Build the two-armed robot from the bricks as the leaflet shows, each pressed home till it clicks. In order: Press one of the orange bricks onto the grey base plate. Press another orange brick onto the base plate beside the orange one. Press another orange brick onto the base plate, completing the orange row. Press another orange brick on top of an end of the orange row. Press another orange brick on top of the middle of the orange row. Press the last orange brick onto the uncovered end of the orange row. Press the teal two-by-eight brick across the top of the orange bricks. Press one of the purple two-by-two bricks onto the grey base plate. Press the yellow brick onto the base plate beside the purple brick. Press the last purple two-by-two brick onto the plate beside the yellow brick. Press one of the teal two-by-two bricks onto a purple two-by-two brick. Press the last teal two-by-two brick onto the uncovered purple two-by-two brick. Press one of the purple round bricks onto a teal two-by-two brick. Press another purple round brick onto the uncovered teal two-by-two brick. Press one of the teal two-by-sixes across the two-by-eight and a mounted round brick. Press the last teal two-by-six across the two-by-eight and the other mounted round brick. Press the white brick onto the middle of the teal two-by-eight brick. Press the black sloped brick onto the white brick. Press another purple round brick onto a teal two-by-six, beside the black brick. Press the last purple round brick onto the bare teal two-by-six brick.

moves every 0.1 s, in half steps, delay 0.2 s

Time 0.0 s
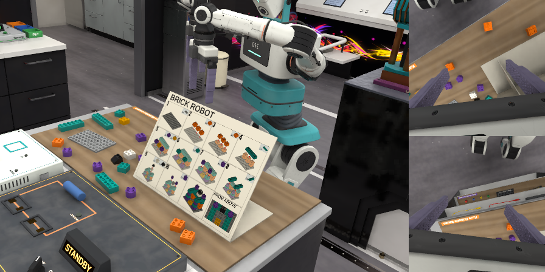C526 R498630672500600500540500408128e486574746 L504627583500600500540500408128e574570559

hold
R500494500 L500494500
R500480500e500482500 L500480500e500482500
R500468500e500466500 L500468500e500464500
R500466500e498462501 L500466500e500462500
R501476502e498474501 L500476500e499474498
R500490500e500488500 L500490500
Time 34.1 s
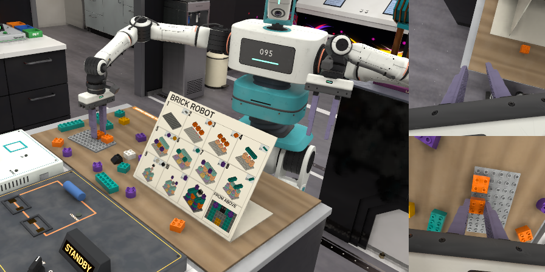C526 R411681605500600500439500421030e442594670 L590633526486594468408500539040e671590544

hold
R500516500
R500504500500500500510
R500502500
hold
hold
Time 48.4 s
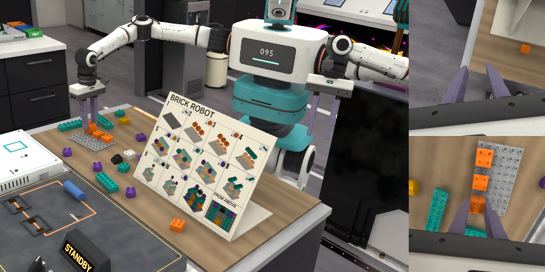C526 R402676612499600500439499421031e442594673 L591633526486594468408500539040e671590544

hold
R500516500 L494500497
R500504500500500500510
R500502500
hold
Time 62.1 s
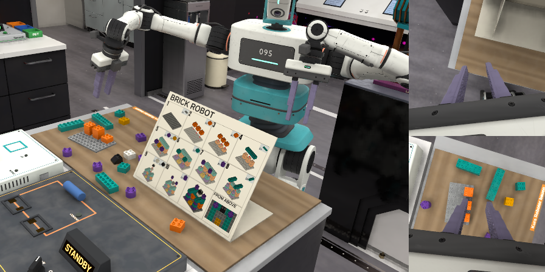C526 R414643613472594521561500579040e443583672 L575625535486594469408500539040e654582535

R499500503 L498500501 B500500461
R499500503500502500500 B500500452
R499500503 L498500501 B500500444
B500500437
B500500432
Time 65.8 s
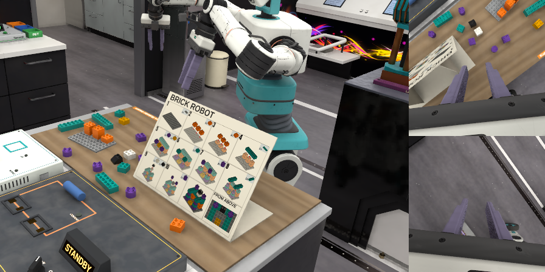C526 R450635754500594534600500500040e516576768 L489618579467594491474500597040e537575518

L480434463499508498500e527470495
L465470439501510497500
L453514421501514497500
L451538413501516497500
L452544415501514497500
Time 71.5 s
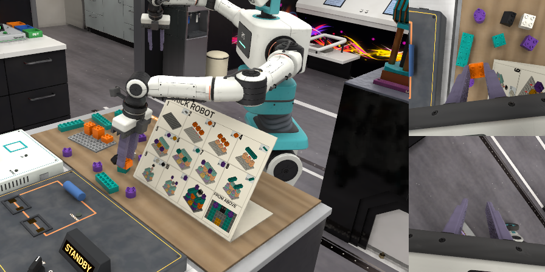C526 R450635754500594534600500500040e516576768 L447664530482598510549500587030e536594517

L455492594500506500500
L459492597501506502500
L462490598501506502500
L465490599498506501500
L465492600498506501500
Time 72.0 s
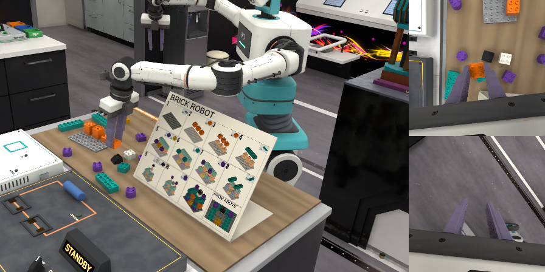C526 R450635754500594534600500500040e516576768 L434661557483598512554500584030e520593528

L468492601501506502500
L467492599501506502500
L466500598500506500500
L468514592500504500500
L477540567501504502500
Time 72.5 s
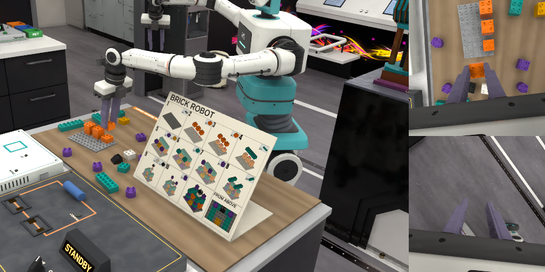C526 R450635754500594534600500500040e515576768 L424659585483598512559500581030e507592545

L488558536
L494556514
L497542504500500500500
L500522500
hold
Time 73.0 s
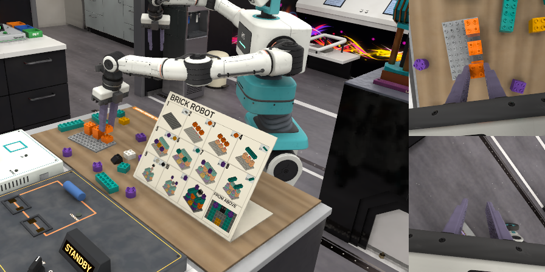C526 R450635754500594534600500500040e516576768 L420671597483598513561500580030e500598559

hold
hold
hold
L499506503
L500512504
L499514503
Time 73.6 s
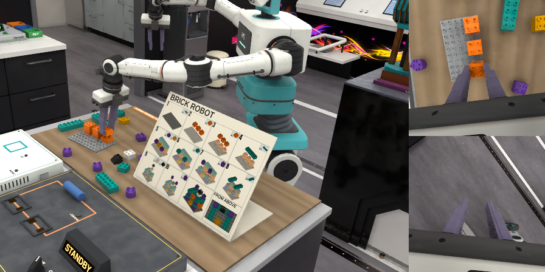C526 R450635754500594534600500500040e516576768 L420673597483598513561500580030e500599560

L498510501
L500506500
hold
hold
L500512500499500498500
L500520500
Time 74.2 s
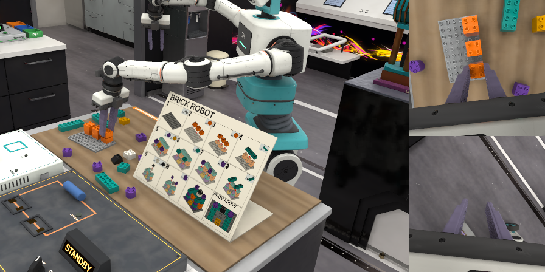C526 R450635754500594534600500500040e516576768 L420675598483598513561500580030e500600561

L498528501
L498532501
L498530501
hold
hold
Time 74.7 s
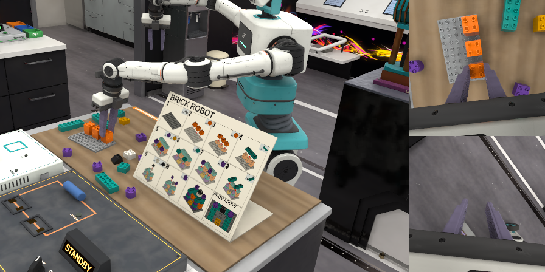C526 R451635754500594534600500500040e516576768 L420676598483598512561500580030e500601563

L500516500
L500504500500500500510
L500500500
hold
hold
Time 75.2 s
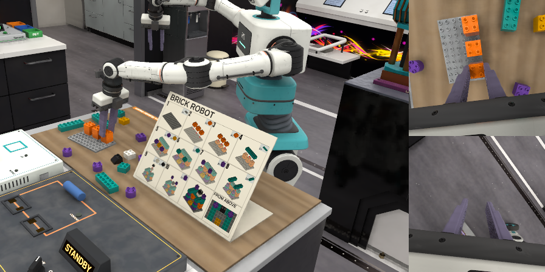C526 R450635754500594534600500500040e516576768 L420676598483598512561500580030e500601561

hold
hold
L501496502
L501480502
L503460501500498500500
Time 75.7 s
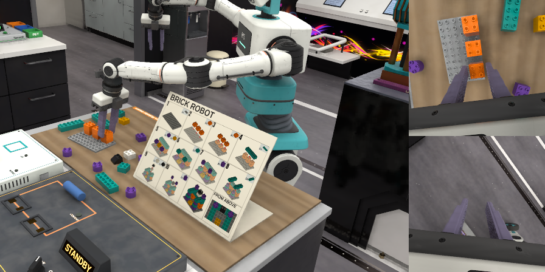C526 R450635754500594534600500500040e516576768 L420676598483598512561500580040e500601561

L522442506500490500500
L543430513500482500500
L565440519500474500500
L579454524502466499500
L587462526501464497500e523462458
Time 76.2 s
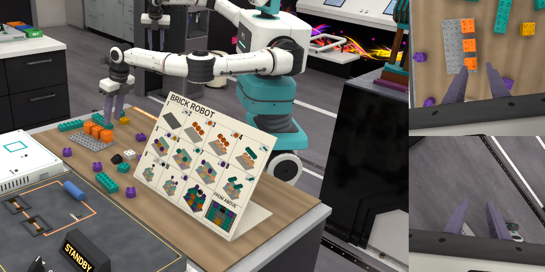C526 R450635754500594534600500500040e516576768 L426662600481598510552501585040e502594555

L588462528501464497500e520460469
L589462527501464497500e515468478
L588462525499464498500e509476488
L587462526499464498500e506476494
L581464524501466497500e504472500
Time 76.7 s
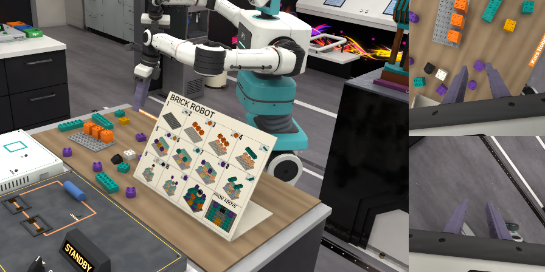C526 R450635754500594534600500500040e516576768 L450651608479598504521500598040e508584544

L563472520501472497500
L543482513501482497500
L522492506501492497500
hold
hold
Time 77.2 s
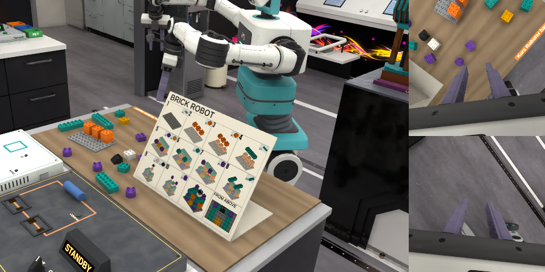C526 R450635754500594534600500500040e515576768 L467643613478598499496500600040e509578543

hold
L501500502500500500500 B500500501
B500500506
B500500514
B500500525
R499500498 L499500498 B500500535
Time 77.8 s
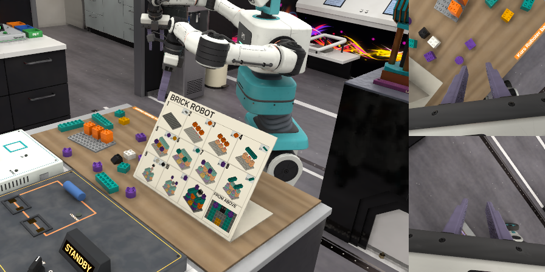C526 R449635753500594534600500501040e515576767 L468643612479598499495500600040e510578543

R498500496 B500500544
B500500553
L501502497 B500500560
B500500566
B500500571
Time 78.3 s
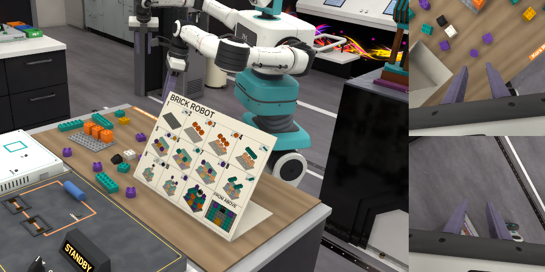C526 R435635733495594534599500515040e497576756 L474643597479598496480500598040e526578534

R499500498 B500500575
B500500577
B500500577
B500500577
B500500575
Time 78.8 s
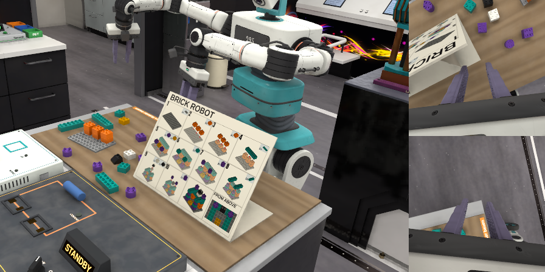C526 R416635690486594531591500542040e470576730 L492643570481598491454500589040e559578524

B500500571
B500500566
B500500561
B500500554
R501500502 B500500545
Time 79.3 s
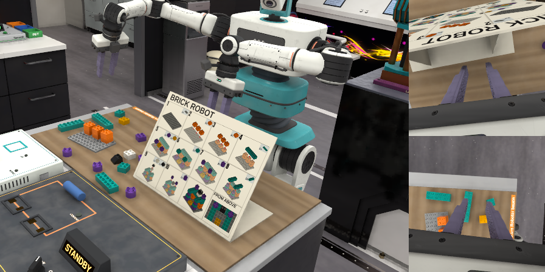C526 R410635643478594526575500566040e451576696 L517643549485598486431500572040e594578523

B500500536
R499500503 L498498501 B500500527
B500500516
R497500504 L496500502 B500500506
hold
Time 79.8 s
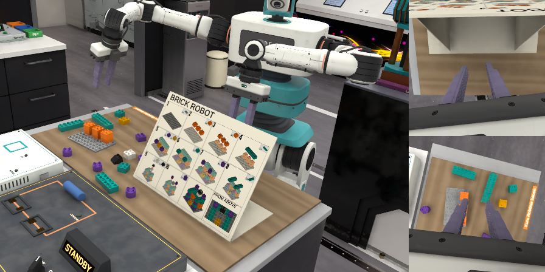C526 R413635616473594522563500577040e444576675 L534643540487598484420500560040e614578528

hold
hold
L502500499
hold
hold
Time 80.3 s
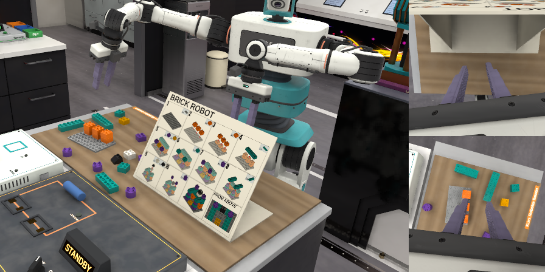C526 R413635614473594522563500578040e444576674 L534643540488598483419500559040e614578528

R498518513500504500510
R492540527501506502500
R487564543504510503500
R486580555504514503500
R485586560502514504500
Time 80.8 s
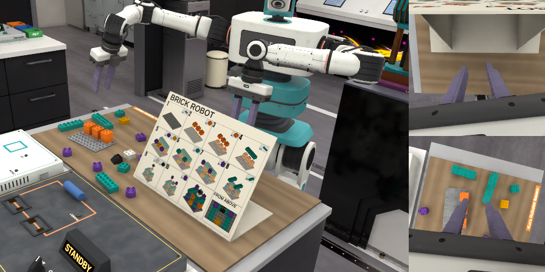C526 R412641618473594523565500576040e444578676 L534643540488598483419500559040e614578528

R483588561502514504500
R484588559504514503500
R485584556504514503500
R491566541502510504500
R494546523
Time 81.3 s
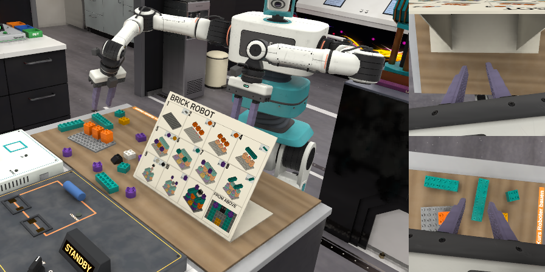C526 R408666635475592530575499566050e444587685 L534643540487598483419500559040e614578528

R499524510501502502500
hold
hold
hold
hold
R499514498
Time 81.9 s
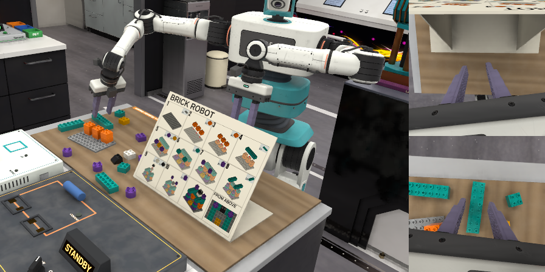C526 R407674640474591532578500563050e445590687 L534643540488598483419500559040e614578528

R499528498e499496489
R500530500
R500526500499500498464
R500518500
R499508498
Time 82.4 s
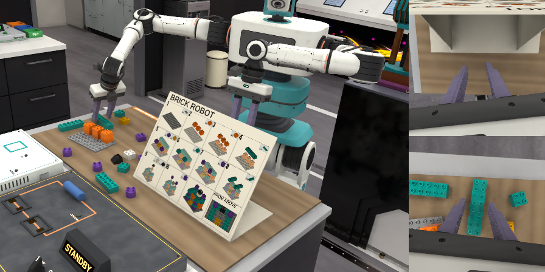C526 R407680639474591532578500563050e444589685 L534643540488598483419500559040e614578528

R500502500
hold
hold
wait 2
R500480500
R501460497
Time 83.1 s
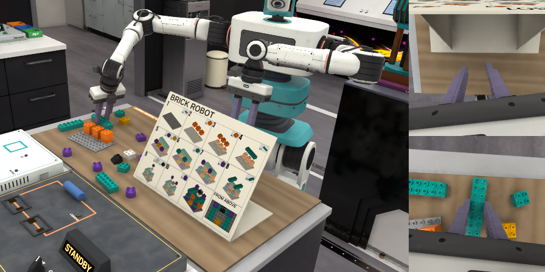C526 R406681639475592531578500563030e444590684 L534643540488598483419500559040e614578528

R502442478500496500500
R504434457500490500500
R506446431501486502500
R508466414503484501500
R509476407502482499500
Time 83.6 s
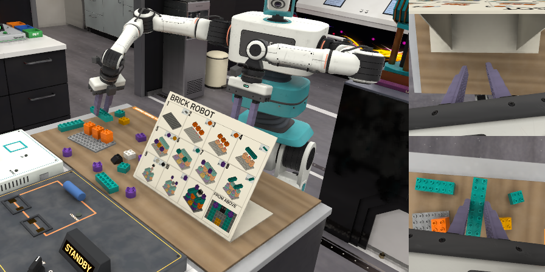C526 R407670635474592530575500566030e444588684 L534643540488598483419500559040e614578528

R509480407500482500500
R509492420498484501500
R507504437498486501500
R502518462
R500528487
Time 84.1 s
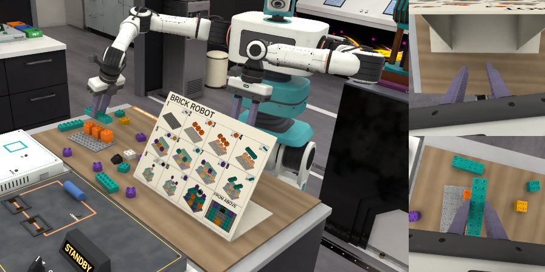C526 R410663611469591527564499577030e442584665 L534643540488598483419500559040e614578528

R499520498
hold
hold
R500500500
R500502500499498498500
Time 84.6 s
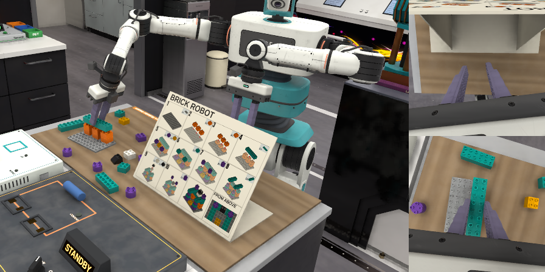C526 R410667606468591525561500579030e442585660 L534643540488598483419500559040e614578528

R500504500
R500508500
R500510500
R500510500
hold
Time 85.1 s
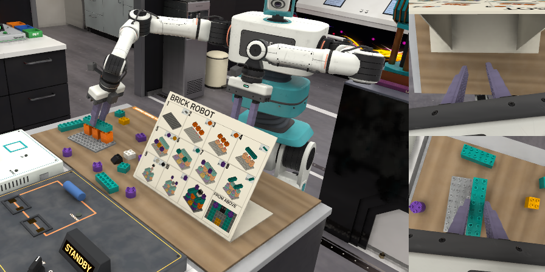C526 R410669606468592524561500580030e442586660 L534643540488598483419500559040e614578528

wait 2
R501500502
R501496502
R500500500
R500506500
hold
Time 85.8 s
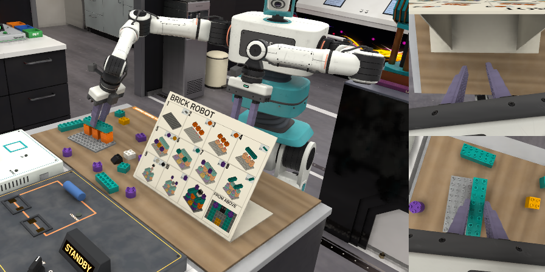C526 R410669606468592524561500580030e442586661 L534643540488598483419500559040e614578528

hold
R498512501
R498520501499500498500
R496526502e500504496
R497532504e500504496
R497534504498500496500
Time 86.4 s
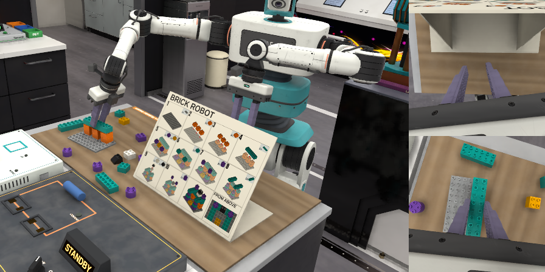C526 R410669606468592524561500579030e442586660 L535643540487598483419500559040e614578528

hold
hold
hold
R498516501
R500504500499500498510
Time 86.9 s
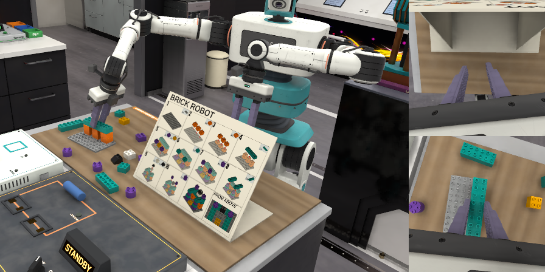C526 R410670606468592524561501579030e442586660 L535643540487598483419500559040e614578528

R500502500
hold
hold
R500498500500500500500
R500484500
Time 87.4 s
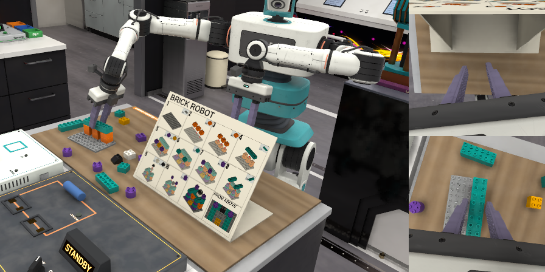C526 R410670606468592524561500579040e442586660 L534643540488598483419500559040e614578528

R500470500500500500460
R500466500
R502470499499500498500
R506482494494500494500
R512494489490500485500
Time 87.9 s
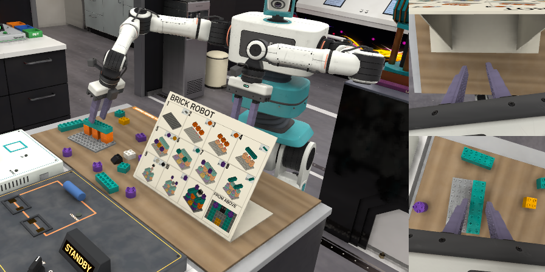C526 R410664605469592523561501579040e442584662 L534643540488598483419500559040e614578528

R522500481482500475500
R531500477476500468500
R531502477475500466500
R525504480478500471500
R516512487486500483500
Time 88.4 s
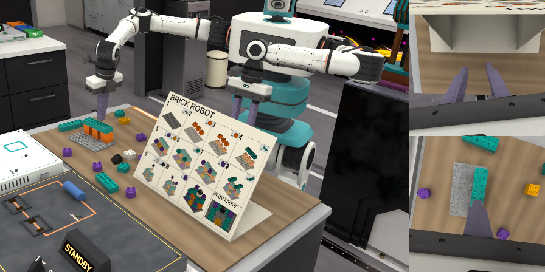C526 R416662601489599509561500579000e442585666 L534643540488598483419500559040e614578528

R509520495
R504520498499500498500
R500514500
R500516500
R500522500
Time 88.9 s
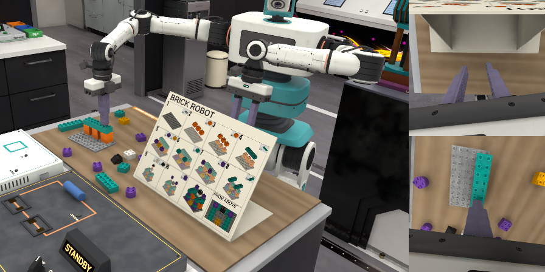C526 R419666599500600500561500579000e442587669 L534643540488598483419500559040e614578528

R500528500
R500536500
hold
R499536503
hold
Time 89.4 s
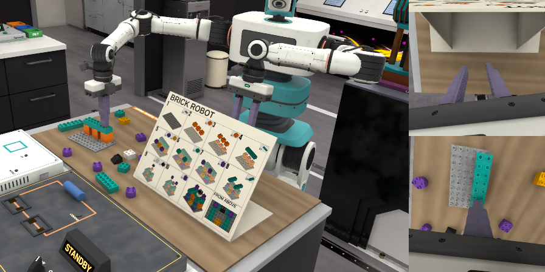C526 R419667599499600499561501579000e442588669 L535643540487598483419500559040e614578528

hold
R498518501e501496502
R500500500
R501482502500498500500
R506464503498492501500
R524470507502472504500
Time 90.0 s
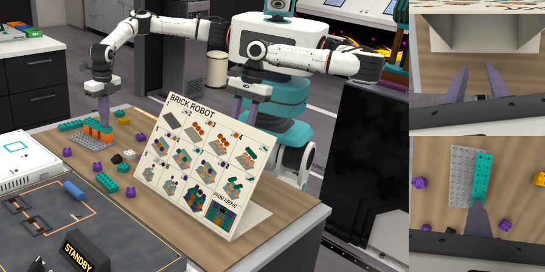C526 R419667599500600500561499580000e442587669 L534643540488598483419500559040e614578528

R542492511504454507500
R549510515505446509500
R551520515503442510540
R551522515503442510540
R553522514502444508540
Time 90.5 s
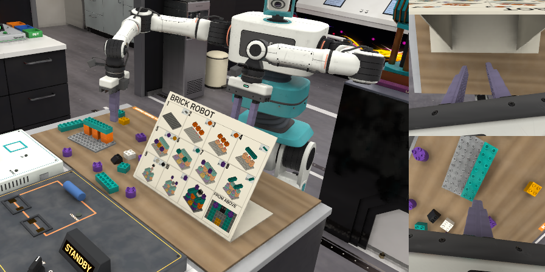C526 R428664602494600501528500596000e443586674 L534643540488598483419500559040e614578528

R552522513500444509540
R552524513499442510540e505502522
R551522511498444508531
R547520511498448508500
R536524508498462505500
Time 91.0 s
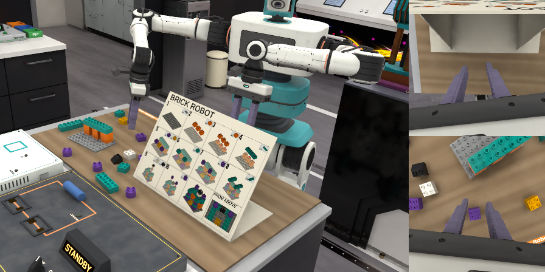C526 R443670605484599495473500596048e443588681 L534643540488598483419500559040e614578528

R523524506499476503500
R510514501498488501500
hold
R500500500
hold
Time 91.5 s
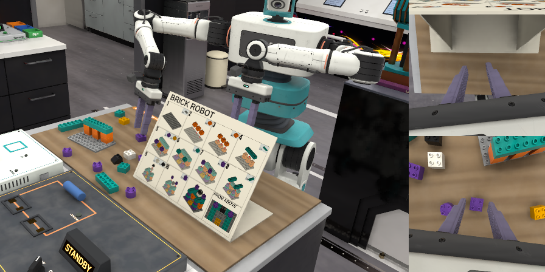C526 R450675607482598489448500585049e444590685 L534643540488598483419500559040e614578528

R500502500
R500514500
R500526500
R500530500500502500500
R500528500500502500465
R500518500
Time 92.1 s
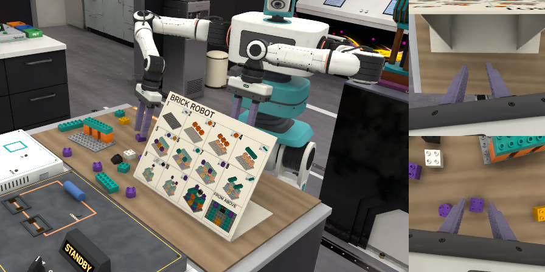C526 R450679607482598489449500586049e444590684 L534643540488598483419500559040e614578528

R499508503
R500502500
hold
hold
hold
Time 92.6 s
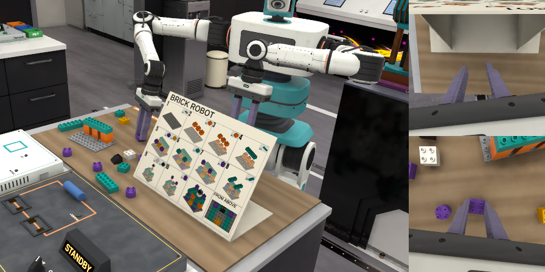C526 R450682607482598489449500586031e444591683 L534643540488598483419500559040e614578528

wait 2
R500478500
R498454501
R491428500502504499500
R478412498502512499500
R452420494500528500500
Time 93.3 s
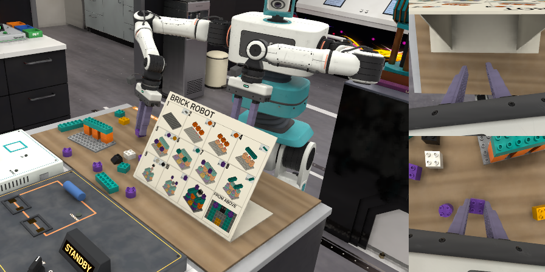C526 R449675607482598489450500586030e444590685 L534643540488598483419500559040e614578528

R425442491501544502500e497480481
R407470487502554499500e494478467
R398490487500558500500
R394500489499560503500
R394504489499560503500
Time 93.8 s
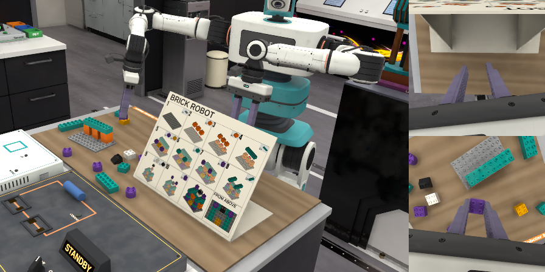C526 R431659605481598497484500599030e444586682 L534643540488598483419500559040e614578528

R396504488501560502500
R398508487501560502500
R402524487499556503500
R413544490500550504500
R440562494500534504500
